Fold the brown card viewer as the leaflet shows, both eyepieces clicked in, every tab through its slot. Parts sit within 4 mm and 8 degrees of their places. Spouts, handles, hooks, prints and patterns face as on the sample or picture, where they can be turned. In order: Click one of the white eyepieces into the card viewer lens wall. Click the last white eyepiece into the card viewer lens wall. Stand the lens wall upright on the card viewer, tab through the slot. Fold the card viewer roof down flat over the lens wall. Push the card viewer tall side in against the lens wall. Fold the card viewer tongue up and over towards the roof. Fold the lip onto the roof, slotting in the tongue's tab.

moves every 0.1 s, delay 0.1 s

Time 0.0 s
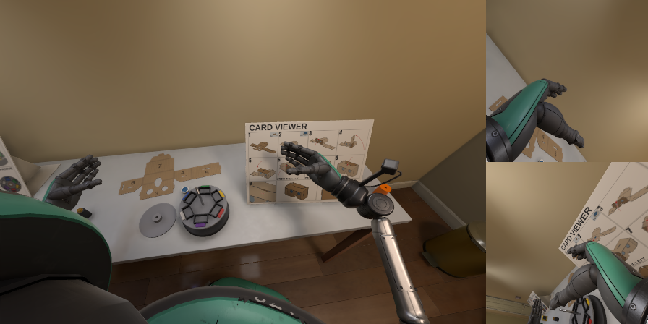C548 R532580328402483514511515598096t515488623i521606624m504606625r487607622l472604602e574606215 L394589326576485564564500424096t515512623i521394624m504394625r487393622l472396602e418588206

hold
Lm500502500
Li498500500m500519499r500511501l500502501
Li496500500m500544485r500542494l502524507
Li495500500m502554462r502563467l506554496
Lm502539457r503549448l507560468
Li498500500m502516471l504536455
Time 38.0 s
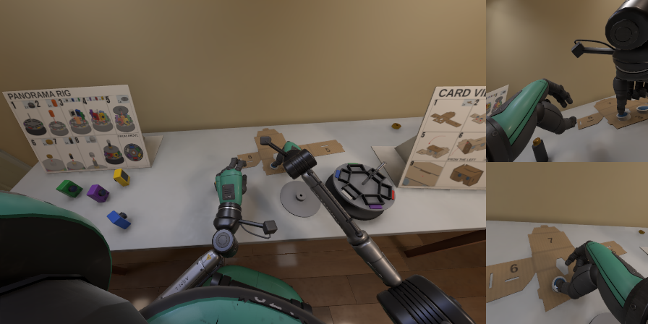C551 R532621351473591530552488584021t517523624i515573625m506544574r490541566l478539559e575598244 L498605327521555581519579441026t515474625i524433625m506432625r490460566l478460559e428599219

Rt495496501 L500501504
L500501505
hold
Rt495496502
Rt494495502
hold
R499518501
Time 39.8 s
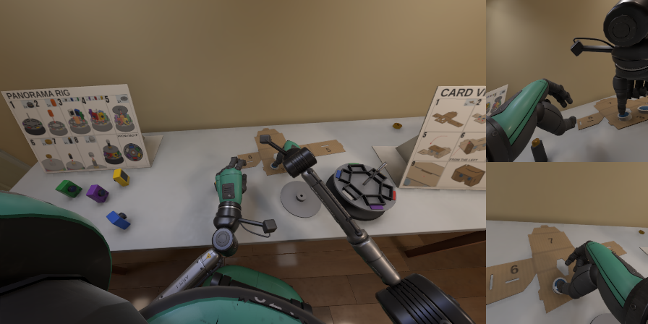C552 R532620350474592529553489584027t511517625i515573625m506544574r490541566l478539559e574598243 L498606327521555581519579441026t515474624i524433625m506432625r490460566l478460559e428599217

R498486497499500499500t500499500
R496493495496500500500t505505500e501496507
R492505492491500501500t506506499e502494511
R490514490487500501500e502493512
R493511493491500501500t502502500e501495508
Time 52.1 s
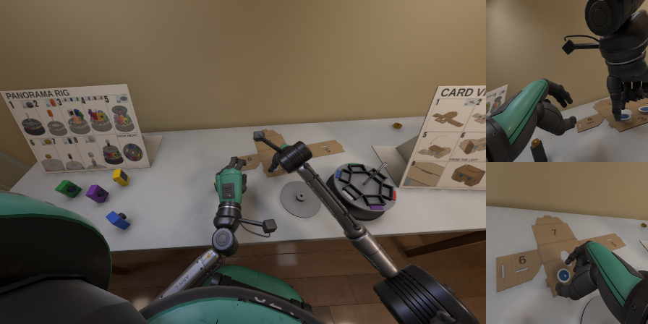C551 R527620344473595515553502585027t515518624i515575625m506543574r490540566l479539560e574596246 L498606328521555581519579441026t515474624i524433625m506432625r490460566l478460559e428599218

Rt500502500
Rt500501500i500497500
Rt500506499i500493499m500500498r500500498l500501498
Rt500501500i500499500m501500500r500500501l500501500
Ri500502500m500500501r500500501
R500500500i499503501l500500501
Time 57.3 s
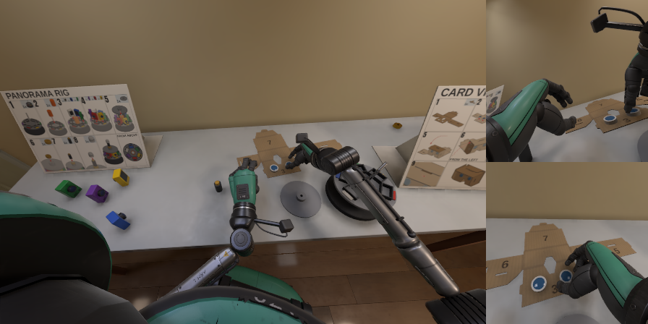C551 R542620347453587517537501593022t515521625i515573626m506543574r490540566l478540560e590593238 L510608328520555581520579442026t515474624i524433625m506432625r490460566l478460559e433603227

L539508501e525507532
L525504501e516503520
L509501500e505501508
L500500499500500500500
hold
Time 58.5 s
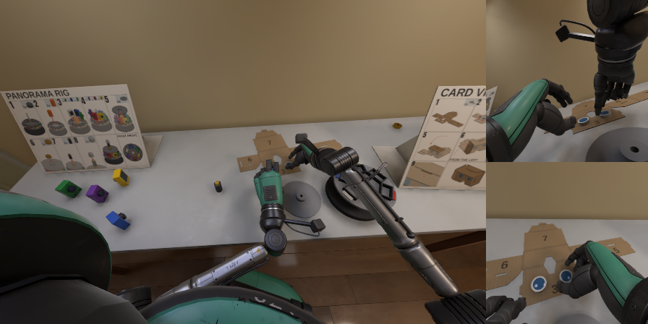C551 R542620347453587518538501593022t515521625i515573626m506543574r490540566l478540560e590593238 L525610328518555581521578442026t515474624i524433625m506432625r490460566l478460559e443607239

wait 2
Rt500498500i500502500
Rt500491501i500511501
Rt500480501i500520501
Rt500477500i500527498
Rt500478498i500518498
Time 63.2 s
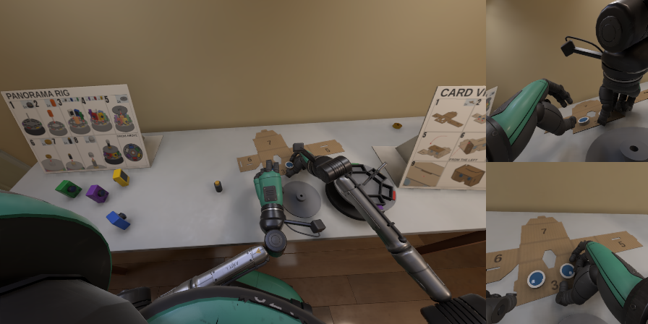C551 R542628347453587518538501593027t516518607i516576607m506544574r490540566l479539560e588595237 L525610328518555581521578442026t515474624i524433625m506432625r490460566l478460559e442607239

Rt501511500i501489501 Lt500499500i500501500m500501500r500501500
Ri501489501 Lt500498500r500501500
Rt499496499i500500499l500500499 L500500501t500493499i499503500m500503499r500500499l501500499
R500503499t499499498i500498498m500500498r500500498l500500498 Lt500501500i500499500m500500501r500499500l501501500
Rt500503498i501496497m500500497r500500497l501500497 Lt500496499i500502499m500502499r500499500
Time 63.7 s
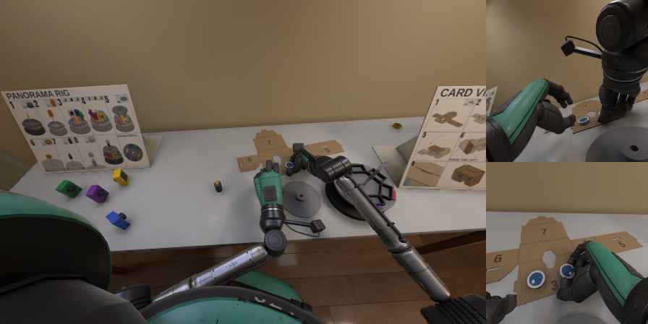C551 R542628347453587518538501593018t517523606i517568607m506544573r490540566l478539559e588595237 L525610328518555581521578442019t515469624i523435625m506435625r490460565l479461559e442607240

Ri501495498m500500497r500500497 Lt500503501i500500501m500500501r500500501
Rt500507498i501492498m500500497r500500497l501501497 Li500500501
Rm500500497r500500497 Le497500507
Rt500507498m500500497r500500497l501500498 L500499501
Rm500500497r500500497l500500498
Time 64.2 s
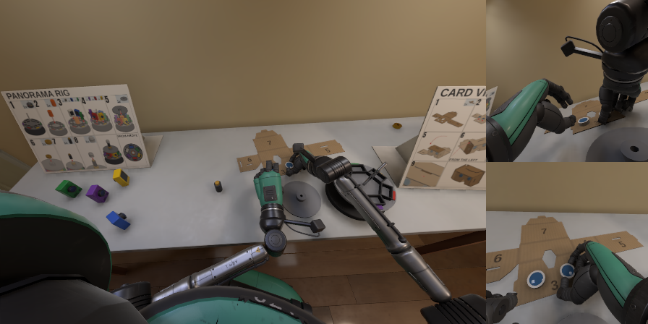C551 R542628347453587518538501593016t517525606i517567607m506544569r490540561l479540555e588595237 L525610328518555581521579442022t515472625i523435626m506435626r490460566l479461559e441607242

Rt500506498i501491498m500500497l500500498 L500500501
Rm500500497r500501497l500501498
hold
Rm500501498l500501498 L499500501
R500500500497500500500
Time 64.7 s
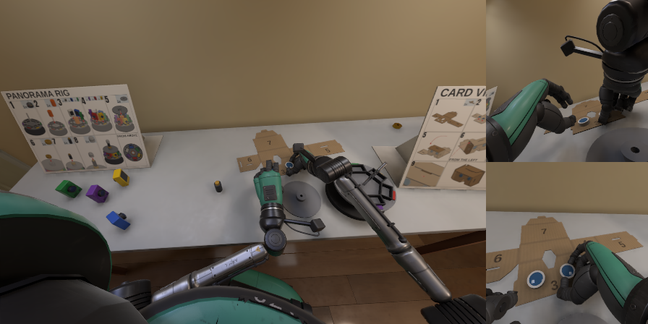C551 R542628347453587518537501593016t517525607i517567608m506544564r490541557l479541552e589595236 L525610328518555581521578442022t515472625i523435626m506435626r490460566l479461559e441607243

R501497500494500499500r500501499l500501499
R501492500492500499500
R501488500490500499500i501493497m500500499r500502499
R501485500489500498500t500503498i501495498
R501485500488500498500t500502498i500496498m500500501
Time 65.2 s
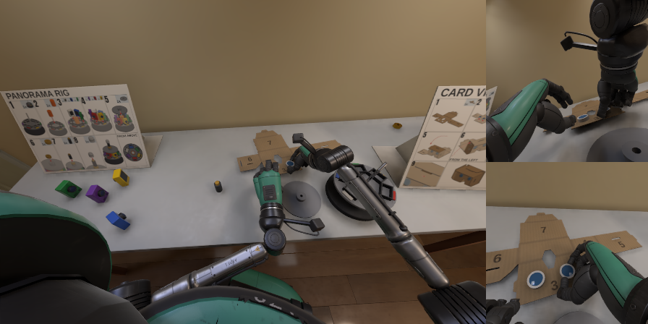C551 R543624346455589505538513592016t517525607i517567608m506545563r490543556l478542551e588592243 L525610329518555581521578442022t515472625i523435626m506435626r490460566l479461559e441607242

R500486500488500498500t500502499r499500501l500500501
R501486500488500498500m500500502
R501486500488499498500i501495499r500500501l501499501
R501486501488499498500
R501488501491500498500
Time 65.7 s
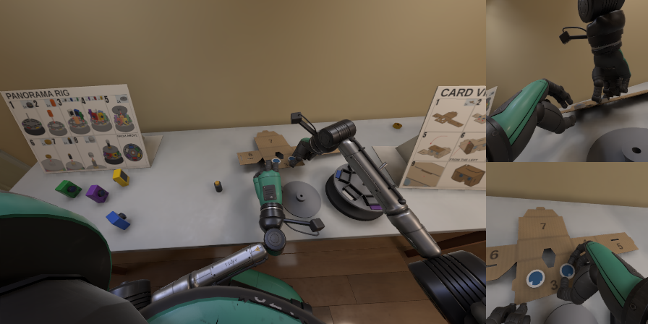C551 R543618346458590488538530588016t517525607i517567608m506545565r490543557l478541552e587587251 L525610328518555581521578442022t515472625i523435626m506435626r490460566l479461559e441607242

R500493500495500499500
hold
hold
Lm500500499
L499499504e498500507
L496499512500499501500e495499517
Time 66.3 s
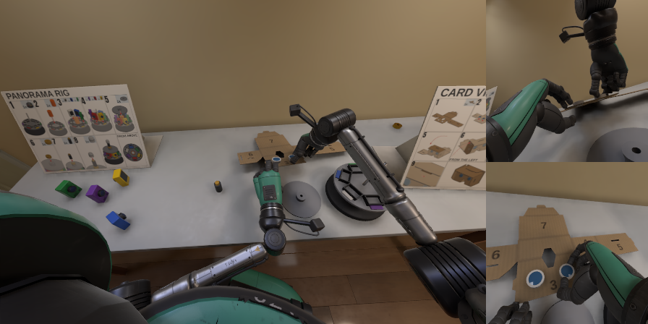C551 R543615345459589482538535586016t517525607i517567608m506545565r490543557l479541552e586585256 L525610328518555581521578442022t515472625i523435626m506435626r490460566l479461559e441607242

R500500500 L493500518m500499500e494499521
L494503518e496499515
L496503513
L499501506
hold
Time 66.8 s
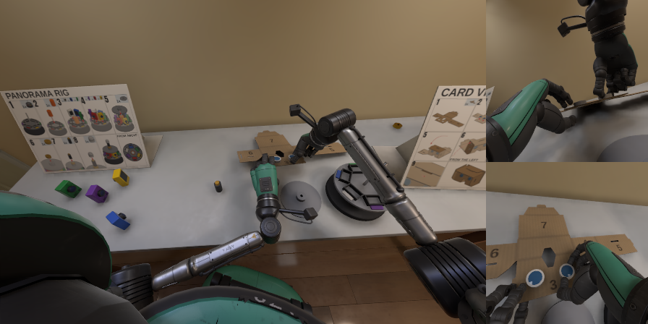C551 R543615345459589482538535586016t517525607i517567608m506545565r490543557l479541552e586585256 L523611336517556581521579442022t515472625i523435626m506434625r490460566l479461559e439606250

hold
hold
L501498497t500494500i500506500m500504501
L503497496
L503497496t500494500i500506500m500505500
Lt500495500i500506500m500506500
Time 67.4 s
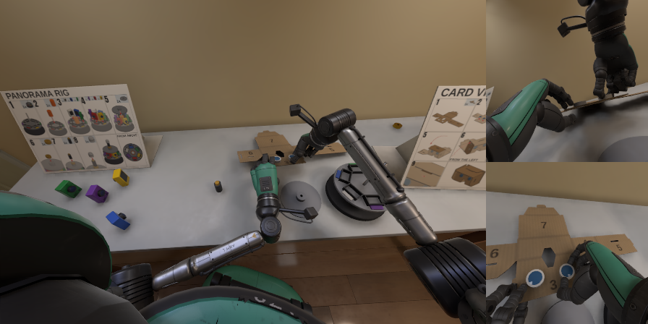C551 R543615345459589482538535586016t517525607i517567608m506545565r490543557l479541552e586585256 L523610335517556581521579442013t515467625i524440626m506438626r490460566l479461559e440606249

Lt500495500i500506500m500506500
Lt500495500i500507500m500506500
Lt500495499i500505499m500506499
Lm500503498
Lt501488495i499505497m500506496r500499498l500499498
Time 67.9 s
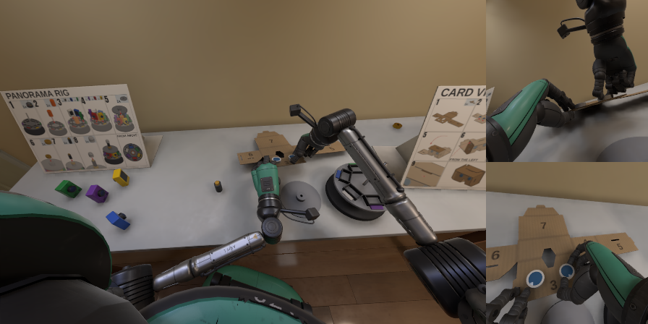C551 R543615345459589482538535586016t517525607i517567608m506545565r490543557l479541552e586585256 L523610335517556581521579442001t515462625i524448626m506444626r490460566l479461559e440606249

Lt502480492i498508496m499509495r500500497l500500497
Rt500501499i500497498 Lt502479491i497509496m499510495r500500497l501500497
Ri500499500 Lr500500497l501500497
R500499500t500499500i500501500 Lr500500497
R501496499i500501500 L499500500t503481492r500500497l500500498
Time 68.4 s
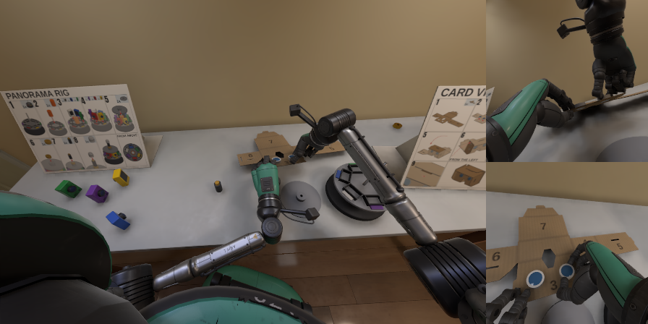C551 R543615345459589482538535586017t517525607i517567608m506545565r490543557l479541552e586585256 L523610335517556581521579442000t515459624i523448625m506445625r490460562l479461556e440606249

R501493498t499498500i500502500 Li498510496r500500497l500500498
R502487496t499497500i500502500
R502482494502499500500t499494500i499506499m500500501r500499501l500500501 Lr500499498l500499498
R505480494508497500500i499507499m500499505r500498504l500499502 L498499501
R507481495514495499500t500498499i500504499m500500506r500499504l500499505 L495498501499500499500
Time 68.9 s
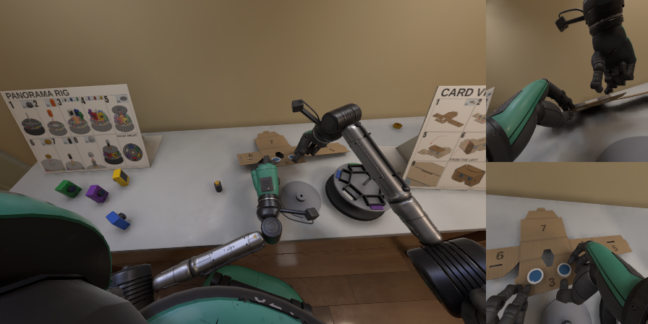C551 R544610344459590483538534586023t517520607i517572608m506545565r490542558l479541552e587584255 L523610335517555581521579442000t515459624i523449625m506445625r490460558l479460553e440606249

R509482495517494500500i500501500m500500506l500499504e520503478 L492497502494501497500i498509496r499499498l500499499
R509482495518493500500m500499504r500500502l500500503 L490496503489502495500
R509483495518493500500m500499503r500500502l500500502 L487495505485503493500
R509483496517494500500r500500502 L484495506484503492500r500498499l500499500
R509484496517494500500r500500502l500500501 L481495506483503492500
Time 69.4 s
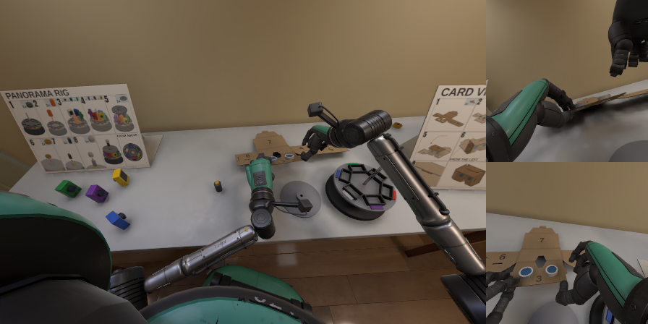C551 R549600342461592508527504596026t517518606i516576608m506543573r490541563l478540558e598586242 L518609336525567570525566429000t515460624i524449625m507445625r490458556l478459551e434606247

R509484496518494500500r500500502l501500501 L480495506483504492500
R510484496518493500500 L479495506484505491500
R510483496518493500500r500499501 L478497506485505490500
R509484496517494500500r500499501 L476498505485505490500
R509485495517494500500 L476499505485506489500e468487507
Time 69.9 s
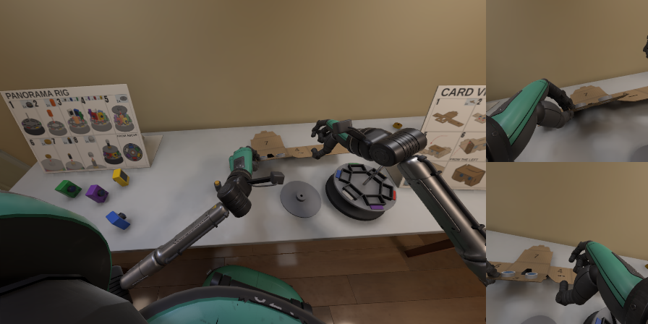C551 R554591341459586532516472595026t517518606i516576608m506543574r490540565l479540559e604586228 L508608339541578547526539412000t515460624i524449625m507445625r490457556l478458551e424603248

R510484496518494500500 L475500505486506488500e465483508
R509486496518494500500 L475500505486506488500
R503497494514495500500 L475502504486506489500t504480492i497507497m499511495
R497509492510497500500 L475502504486507489500
R488526490506500500500 L475503505487508488500
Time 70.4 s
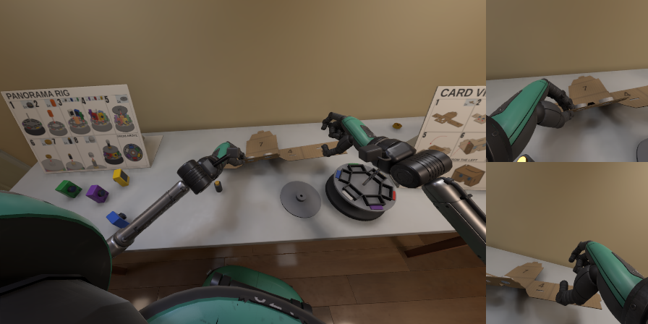C551 R557585339456575549507448585026t517518606i516576608m506543574r490540566l479540559e608584219 L497609340559577524521514403000t515460624i524449625m507445625r490457556l478458551e409595251

R481539488502502500500 L476504505488508487500
R477545487500502500500 L477505505489508486500
R477544487500503500500 L477506505490509486500
R474538487500503500500 L477507506490509487500
R471530486500504500500 L477507507490508487500e480465516
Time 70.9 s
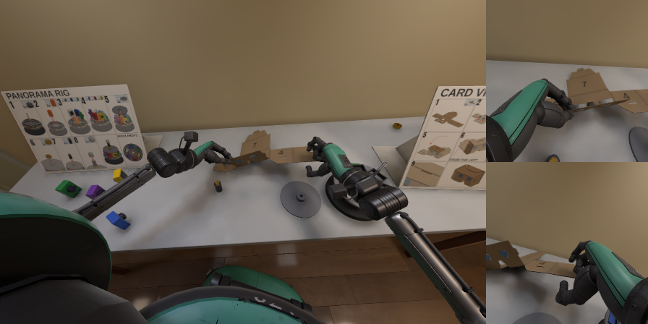C551 R547606333457572555509443582026t517518606i516576608m506543574r490540566l479540559e592597207 L484611342578562496503489401000t514460624i522449625m507444625r490457556l478458551e388574257

R467522485500504500500 L476507507489507487500e493486508
R465516485500504500500 L478507507490507487500e504507500
R476509490 L487503503493506491500t505480491i499507497m498512493e506511498
L496500500497503496500e503505500
R500500500
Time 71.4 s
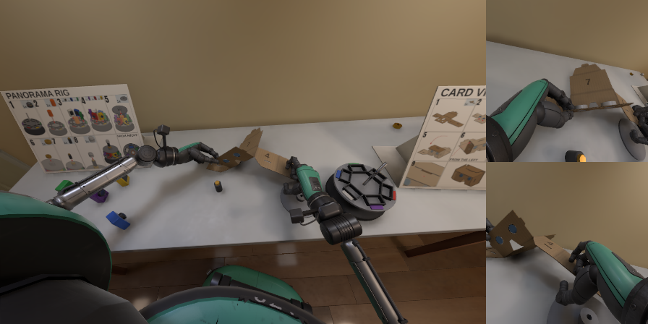C551 R533615327461572557514443581026t517518606i516576608m506543574r490540566l479540559e574603199 L475613344587544477487475404000t514459624i523450625m506444626r490457556l478458551e389573259

hold
Lt506480492i499506498
hold
hold
Rt511506503i499508504m500500505r500500501
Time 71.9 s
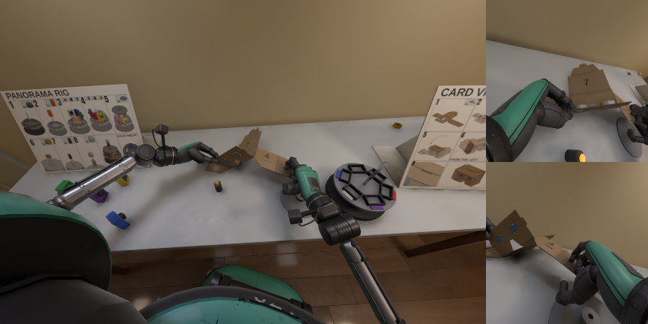C551 R533615327460572557514443581026t517518606i516576608m506543574r490540566l479540559e574603199 L475613344587544477487475404000t514459624i524450625m506444625r490457556l478458551e388573259

Rt535522503i500528508m499508528r499499513l500499505
R500500500t548543492i505551499m497548550r496523546l497504526
Rt539557477i509552487m498592532r493574548l489535544
Rt510560467m499592500r493602512l485574526
Rt489545473i506516488m501556480r496573488l484573499
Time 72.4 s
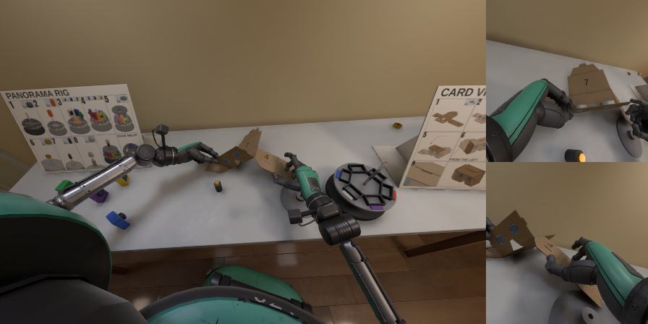C551 R533615327460572557514443581039t572569595i522633605m503614625r484589621l477560600e574603199 L475613344587544477487475404000t514459624i524450625m505444625r490457556l478458551e388573259

Rt488523485m501518487r500528484l489542485
Rt493504498i499494507m500499501r501503497l497513491
Rt497487510i492465525m499463517r501479512l500496503
Rt490473514i491433529m500416505r503434513l505462515
Rt478462510i495421515m502409468r506409479l513429497
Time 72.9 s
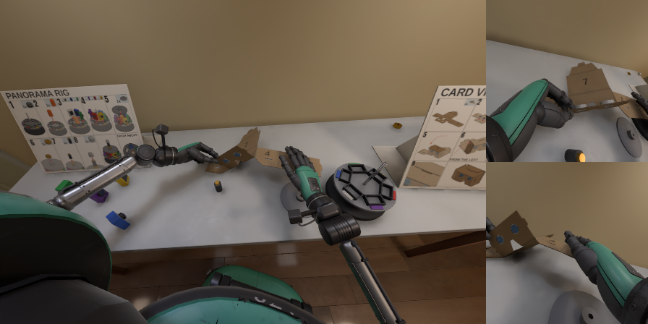C551 R533615327460572557514443581019t559598578i522630610m504635617r483632608l461617591e574603199 L475613344587544477487475404000t514459624i524450625m505444625r490457556l478458551e388572259

Rt467457497i499446502m502443451r506431454l514433467
Rt475471495i501471496m502482465r503472457l503464459
Rt486483494i501488497l505492476
Rt495496495i501492498m500499496r501499493l504500494
Rt498498498i501493498r500501495l502500496
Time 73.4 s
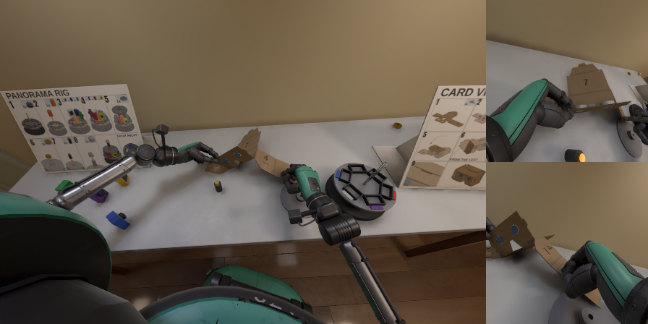C551 R533615327460572557514443581000t524547583i517552626m506544577r490540571l476539564e574603199 L475613344587544477487475404000t514459624i524450625m505444625r490457556l478458551e388572259

Rt498498499i500494498r500501496l501500496
hold
hold
hold
hold
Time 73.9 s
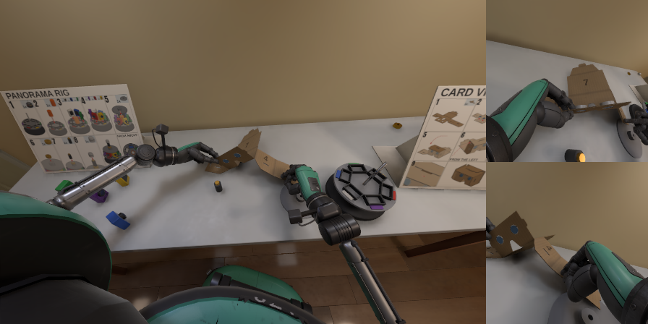C551 R533615327460572557514443581000t521544580i517546624m506543575r490540566l478539560e574603199 L475613344587544477487475404000t514459624i524450625m505444625r490457556l478458551e388572259

R500499500 Lt507480491
R503495499500501500500i500499500
R505490499 L500501500499499500500
R503493498 L500500500497496500500
R500500497i500501500 L500500499496494500500
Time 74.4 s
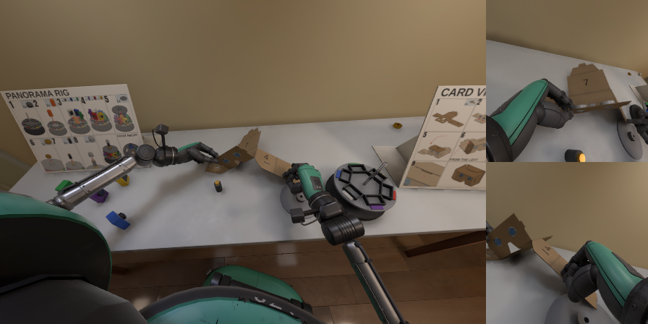C551 R534612326461572557514443581000t521544580i518545624m506543575r490540566l478539560e575603198 L475613344587544479490474404000t515459624i524450625m505444625r490457556l478458551e388572259

R498504499 L500500499496494500500
R498504501 L500500499495494500500
R498504503 L500500500495493500500
R499504503 L501499500496494500500
R499503502 L501499500497496500500
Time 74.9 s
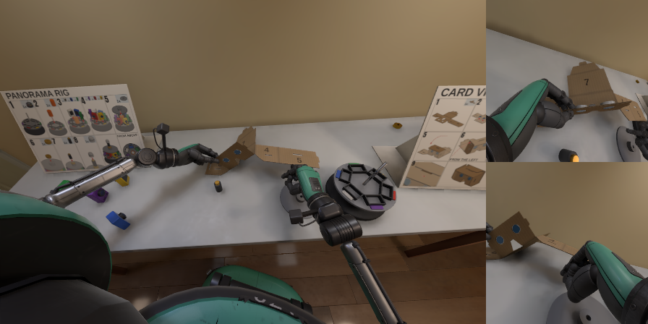C551 R533614326461572557514443581000t521544580i518545623m506543575r490540566l478539560e574603198 L475613344590542485500467405000t515459623i524450625m505444625r490457556l478458551e385568259

R500501501
hold
hold
R500501513500501500500
R501502526500502500500 L501500499500500501500
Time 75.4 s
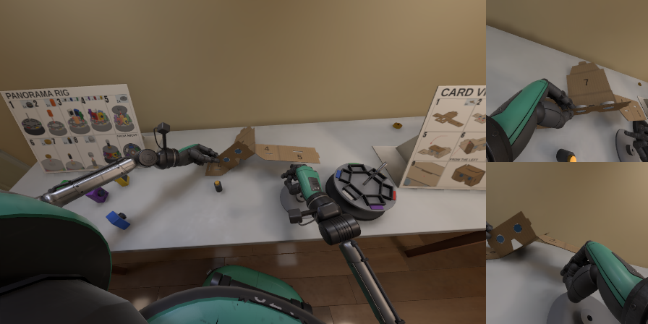C551 R533615329461572557515443581000t521544580i518545623m506543575r490540566l478539560e573604201 L475613344590542486502466406000t515459623i524449625m505444625r490457556l478458551e385566260

R500502532500502500500 L503499499501500505500
R500501528500502500500 L506497498501500509500
R500498518 L510495497502499514500
R499494507 L512494496502498517500i497508497m500512494
R499492502 L513494497502498518500
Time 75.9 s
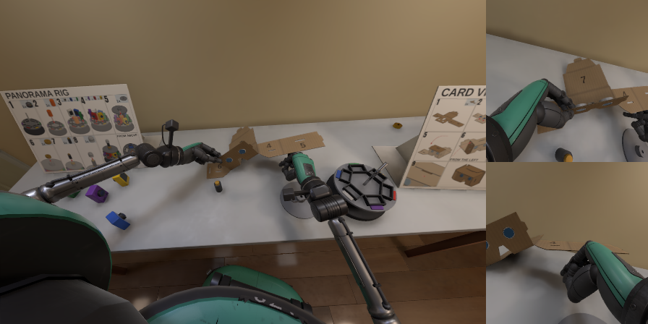C551 R533615340462572558517443581000t521544580i518545623m506543575r490540566l478539560e570605211 L478612343583555489508469405000t516459623i524449625m505445625r490457556l478458551e384562263

R498492501 L513495499501499518500
R498492502 L513496500500500518500
R498492502 L514497500500500518500
R498491502 L514499499500500518500
R498491501 L514500499500501519500
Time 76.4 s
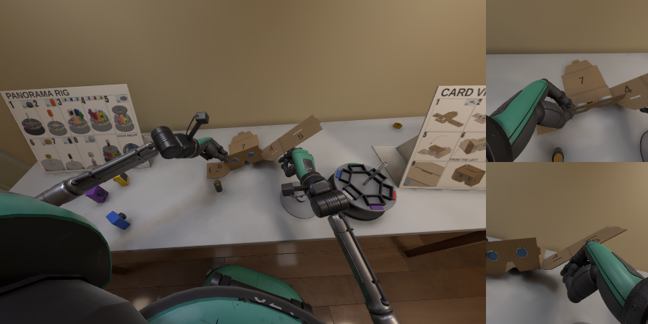C551 R532610341463572559517443581000t521544580i518545623m506543575r490540566l478539560e569606213 L485610343559581492520476405000t516459624i523449626m506445625r490457556l478458551e392572272

R499492501 L514501499499501519500t504480492i498509496
R499493502 L514502499499500518500
R499495502i499502501 L509502499500500511500
Ri499503501
L500502499499501501500
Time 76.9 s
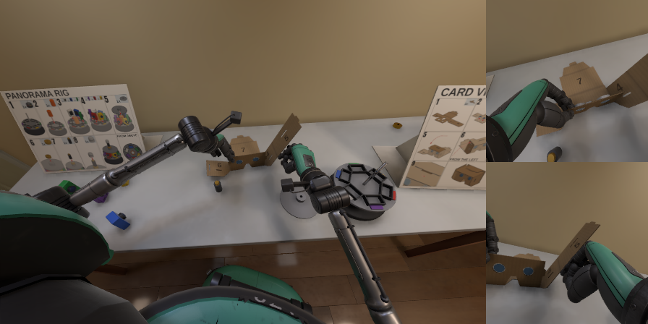C551 R532608342463572558517443581000t521544580i518545624m506543575r490540566l478539560e568606214 L489610343538592493525482405000t516459624i523449625m506446624r490457556l478458551e402578280

Ri500503501
Ri500502501
hold
Ri499502501
R503502500
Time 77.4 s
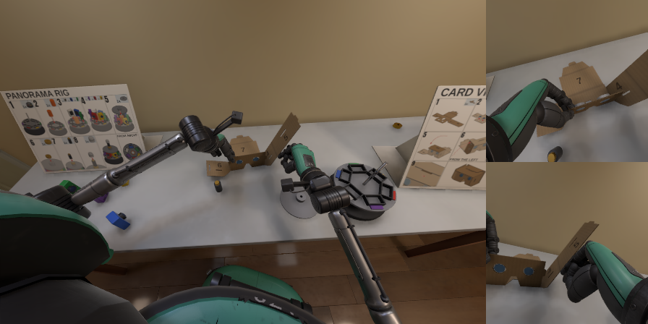C551 R532608342463572559517443581000t521544580i517548625m506543575r490540566l478539560e569606214 L489610343538592492524482405000t516459624i523448625m506446624r490457556l478458551e403578281

R508505500 Li498508496m499509495
R511508499
R512509498i500501500 L500501500
R513509496 L500501500499501500500
R513510493 L500501500500503500500
